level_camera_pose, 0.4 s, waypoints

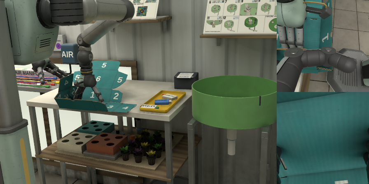R -277 534 1726, -1 100 0, -90 -1 44, 126, tips 0 -76 144, 23 74 146, 0 74 147, -23 74 147. L -424 395 1698, 70 65 -29, -38 0 -92, 126, tips 0 97 132, 23 22 99, 0 -78 145, -23 -76 146. Base. Camera 1371, -2 28 96, 100 6 0
R431633682499600500410499544126t500500500i500500500m500500500r500500500 L394599675570565471462500408126t500500500i500500500m500500500r500500500 B500500500

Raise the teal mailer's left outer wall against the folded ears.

R431636681500600499410500544117t500509504i500496501m500496502r500495503 L400602672569566471462500407126i500501500m500496498
